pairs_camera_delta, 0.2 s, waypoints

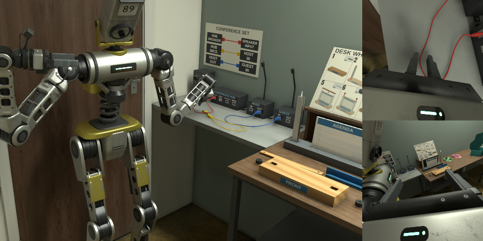R -355 -198 1297, 94 -2 35, 34 30 -89, 110. L 88 -94 2207, -26 53 81, 92 -10 37, 23. Base. Camera 737, 3 -94 -35

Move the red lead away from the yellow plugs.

R: position x=+0 y=+0 z=+0 | L: position x=+0 y=+8 z=-3 rotation rx=+0.1 ry=-1.4 rz=-0.5
